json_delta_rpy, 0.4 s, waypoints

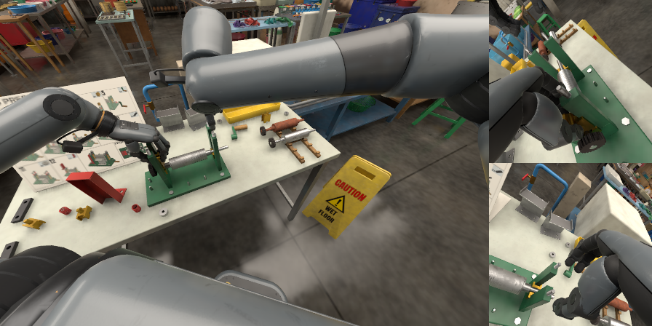R 482 209 1041, 0 0 -100, 89 46 0, 53, tips 16 12 124, 27 80 125, 6 81 125, -16 81 121. L 380 366 935, 0 -3 -100, -64 77 -2, 19, tips 16 -28 123, 25 -63 125, 6 -64 124, -14 -59 121. Base. Head 14 50. Camera 125 20 1311, 62 16 -77, 25 -97 0

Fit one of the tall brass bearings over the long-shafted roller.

{"right": {"position": {"x": -0.5, "y": -0.1, "z": -0.1}, "rotation": {"roll": -0.1, "pitch": 0.0, "yaw": 0.0}, "thumb": {"thumb_x": 0.0, "thumb_y": 0.1, "thumb_z": 0.0}, "index": {"index_x": 0.2, "index_y": 0.0, "index_z": 0.0}, "middle": {"middle_x": 0.0, "middle_y": 0.2, "middle_z": 0.0}, "ring": {"ring_x": -0.3, "ring_y": 0.6, "ring_z": 0.0}}, "left": {"position": {"x": -0.6, "y": 0.8, "z": -6.5}, "rotation": {"roll": 0.5, "pitch": -0.4, "yaw": -0.2}, "grip": 0.21, "thumb": {"thumb_x": -0.1, "thumb_y": 1.2, "thumb_z": 0.0}, "index": {"index_x": 0.0, "index_y": -1.2, "index_z": 0.0}, "middle": {"middle_x": 0.0, "middle_y": -1.3, "middle_z": 0.1}, "ring": {"ring_x": 0.0, "ring_y": -1.3, "ring_z": 0.0}}, "base": {"forward": 0.1, "left": 0.0, "turn_left": 0.0}}
